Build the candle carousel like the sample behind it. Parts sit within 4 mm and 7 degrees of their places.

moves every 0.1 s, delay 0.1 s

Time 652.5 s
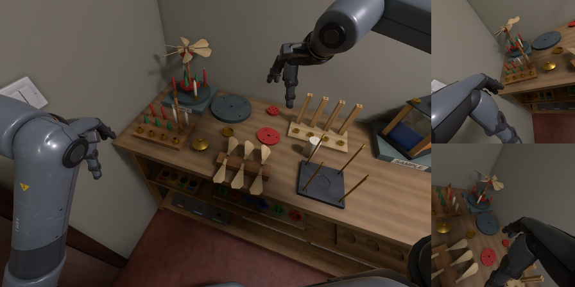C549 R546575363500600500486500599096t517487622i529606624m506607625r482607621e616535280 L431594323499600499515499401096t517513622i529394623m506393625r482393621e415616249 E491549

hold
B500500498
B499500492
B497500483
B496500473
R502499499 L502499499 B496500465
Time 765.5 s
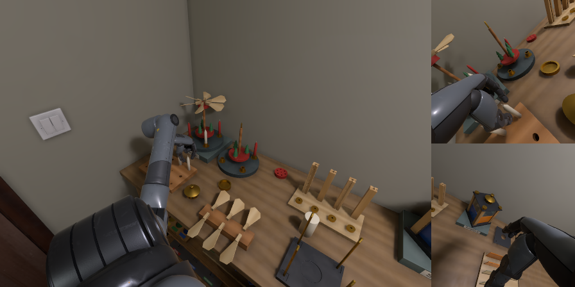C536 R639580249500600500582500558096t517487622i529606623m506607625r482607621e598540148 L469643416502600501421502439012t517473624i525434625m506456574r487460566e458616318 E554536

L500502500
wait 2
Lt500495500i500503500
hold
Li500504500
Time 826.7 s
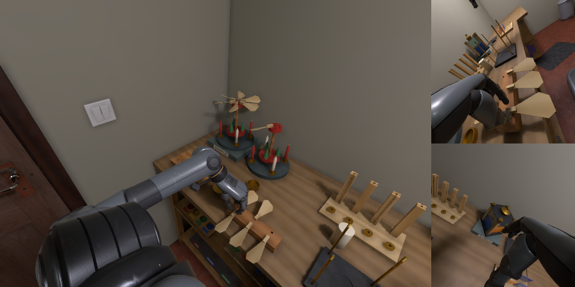C536 R639580249500600500582500558096t517487622i529606623m506607625r482607621e598540148 L517648355507600502408505538005t517469624i525439625m506456575r487460567e425604309 E554536

L498508498i500497500
L498508499
L499505499
hold
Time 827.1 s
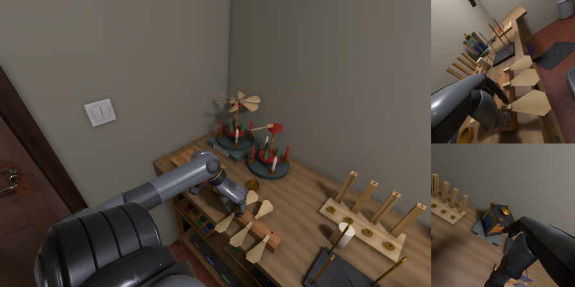C536 R639580249500600500582500558096t517487622i529606623m506607625r482607621e598540148 L516651354507600502408505538009t517472624i525436625m506456575r487460567e425604308 E554536

L500500500501500500500
hold
hold
Lt500497500i500502500
Lt500495500i500504500
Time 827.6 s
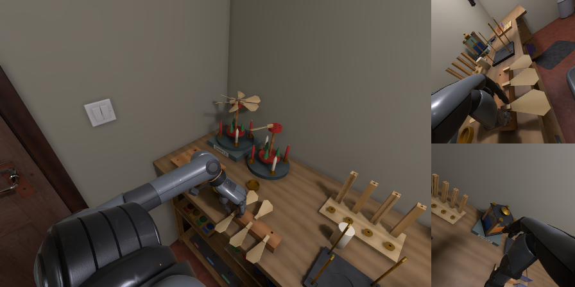C536 R639580249500600500582500558096t517487622i529606623m506607625r482607621e598540148 L516651354507600503408505538009t517471624i525436625m506456575r487460567e425604308 E554536

Lt500495500i500504500
Lt500495500i500505500
Lt500496500i500505500
Lt500496500i500505500
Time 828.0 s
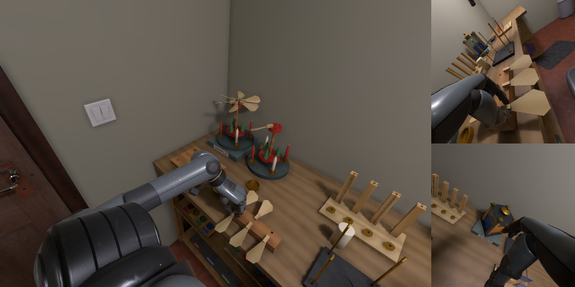C536 R639580249500600500582500558096t517487622i529606623m506607625r482607621e598540148 L516651354507600503408505538000t517465624i525441625m506456575r487460567e425604308 E554536

Lt500496500i500502500
Lt500498499i500503499
Lt501494498i500507497m500500498r500500498
Lt501492497i499510496m500500497r500500497
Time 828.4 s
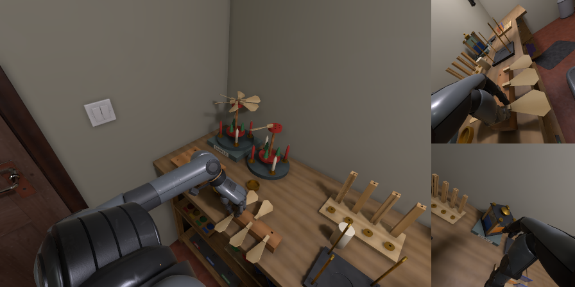C536 R639580249500600500582500558096t517487622i529606623m506607625r482607621e598540148 L516651354507600503408505538000t517464624i524442625m506456575r487460566e425604308 E554536

L500499500
L500493500t501491497m500500497r500500497
L500486501m500500497r500500497
L501481505t502492498m500500497
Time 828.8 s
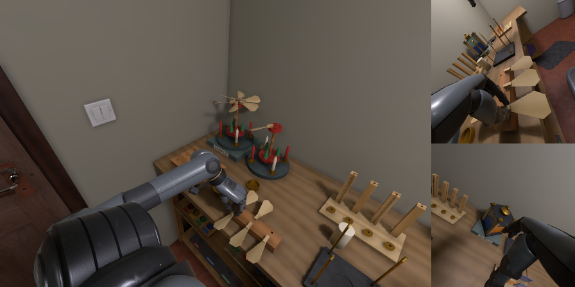C536 R639580249500600500582500558096t517487622i529606623m506607625r482607621e598540148 L516649354507600503408505538000t516463623i524443625m506456571r487460563e425604308 E554536

L504478512499499500500i499509497m500500497r500500497
L510475521499496500500
L516472529499494500500m500500497r500499497
L521471533499493499500
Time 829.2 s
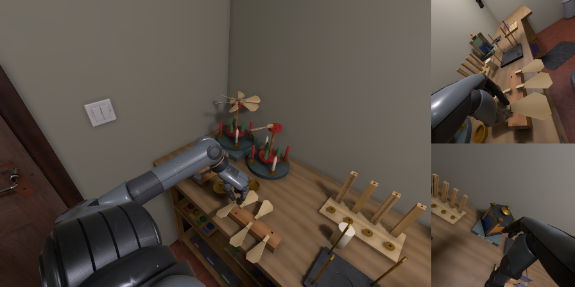C536 R639580249500600500582499558096t517487622i529606623m506607625r482607621e598540148 L520637363507600502406506533000t516464623i524443625m506456567r487460559e429601316 E554536

L524472535499491499500t503491497m500500497r500499498
L525473535499490500500
L525473535499490500500
L525473535500490499500m500499498r500499499
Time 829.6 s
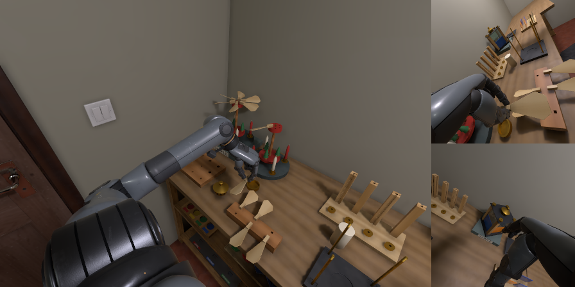C536 R639580249500600500582499558096t517487622i529606623m506607625r482607621e598540148 L531625378507600500402506519000t516463623i524443625m506456565r487459557e441598328 E554536

L525474535500490499500
L526474534499490499500
L526473534499490499500
L525473535500490500500
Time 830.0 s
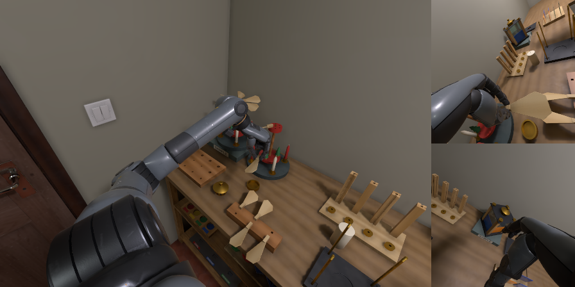C536 R639580249500600500582499558096t517487622i529606623m506607625r482607621e598540148 L543613393508600500400508504000t516463623i524443625m506455563r486458557e454592338 E554536

L525474535500490500500
L525475536500490499500
L525476536500491499500
L524480536500492499500
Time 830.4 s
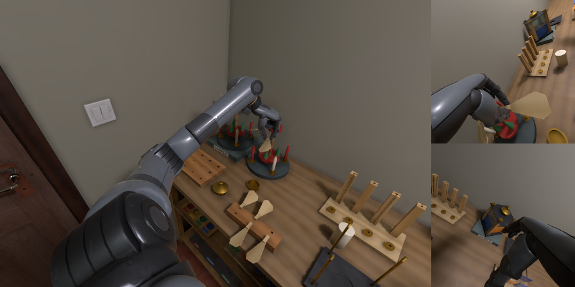C536 R639580249500600500582499558096t517487622i529606623m506607625r482607621e598540148 L554602409508600499401508490000t516463623i524443625m506455563r486458557e470582346 E554536

L522485536500494499500
L517493530500496500500
L511500522
L506503511
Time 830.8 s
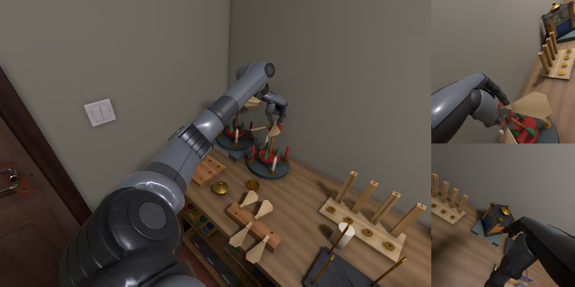C536 R639580249500600500582500558096t517487622i529606623m506607625r482607621e598540148 L561598422508600499402508483000t516463623i524443625m506455563r486458557e487572348 E554536

hold
hold
hold
hold
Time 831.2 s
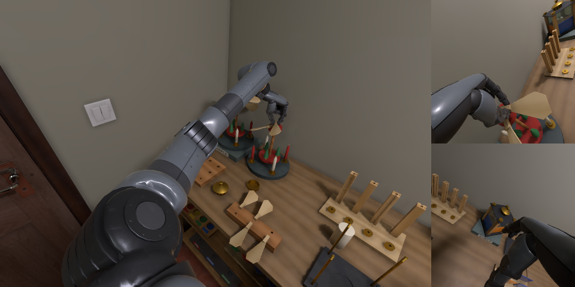C536 R639580249500600500582499558096t517487622i529606623m506607625r482607621e598540148 L562599423508600499402508483000t516463623i524443625m506455563r486458557e488571348 E554536

L500500500
L500501499501499500500
L501503498501498500500
L501504497501497501500
L501503498
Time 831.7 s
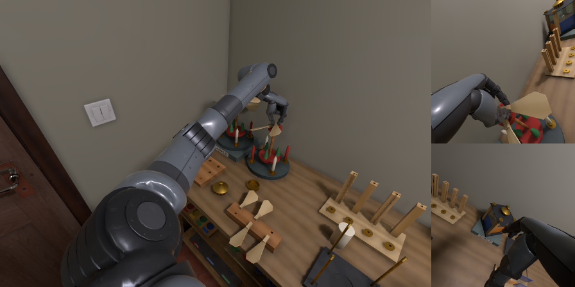C536 R639580249500600500582500558096t517487622i529606623m506607625r482607621e598540148 L562600422508600501402508481000t516463623i524443625m506455563r486458557e486573348 E554536

L500504499
L500504500t504492498
L500503500
hold
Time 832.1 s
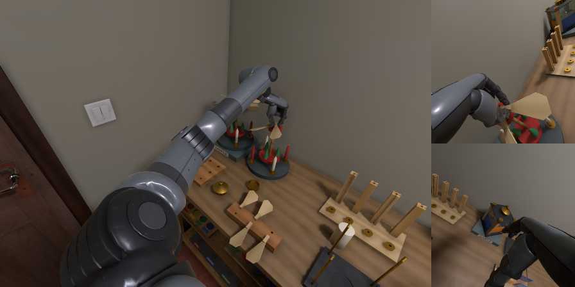C536 R639580249500600500582500558096t517487622i529606623m506607625r482607621e598540148 L562601422507600501402507480000t517464623i524443625m506455563r486458557e486574348 E554536

hold
L500497500
L500494500
hold
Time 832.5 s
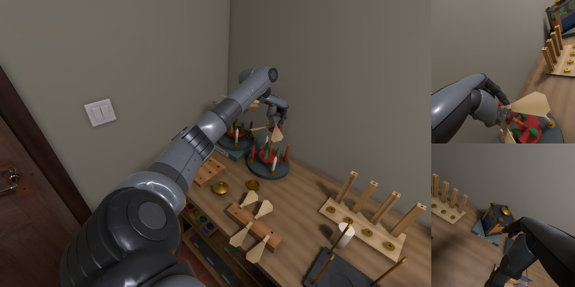C536 R639580249500600500582500558096t517487622i529606623m506607625r482607621e598540148 L562600422507600501402507480000t518464623i524443625m506455563r486458557e486574348 E554536

L500498500
hold
hold
L500500501497504500500
L500500503494507501500
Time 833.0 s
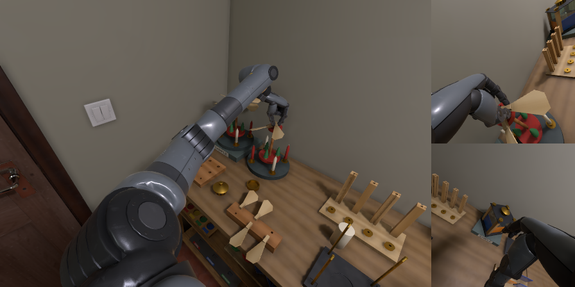C536 R639580249500600500582500558096t517487622i529606623m506607625r482607621e598540148 L562600422507600501402507481000t518464623i524443625m506455563r486458557e488572348 E554536

L501500503494508501500
L502500500495507501500t501491497
Re499500500 L504502496496506501500e529462494
L500499498
